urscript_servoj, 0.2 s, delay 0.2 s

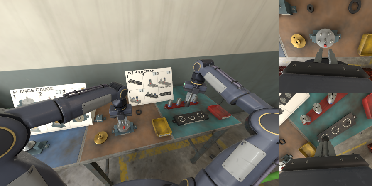R joints 45 31 66 65 -49 103 -150, 485 -380 186, 0 0 -100, -39 -92 0, 15. L joints -29 22 6 95 -19 76 43, 401 51 124, 0 0 -100, 3 -100 0, 20. Torso joints 437. Base. Camera 59 -10 584, 80 -8 -60, -10 -99 0
servoj([0.7941, 0.5361, 1.1496, 1.1281, -0.8501, 1.8051, -2.6198]) # right
rq_move(219) # right
servoj([-0.4979, 0.3814, 0.1109, 1.6505, -0.3388, 1.3278, 0.7504]) # left
rq_move(208) # left
set_torso([0.437])
set_base([0.000, 0.000, 0.0000])

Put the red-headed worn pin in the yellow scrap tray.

servoj([0.7923, 0.5362, 1.1494, 1.1255, -0.8506, 1.8073, -2.6202]) # right
rq_move(255) # right
servoj([-0.4886, 0.3927, 0.1055, 1.6860, -0.3447, 1.2783, 0.7527]) # left
set_base([0.000, 0.000, 0.0002])
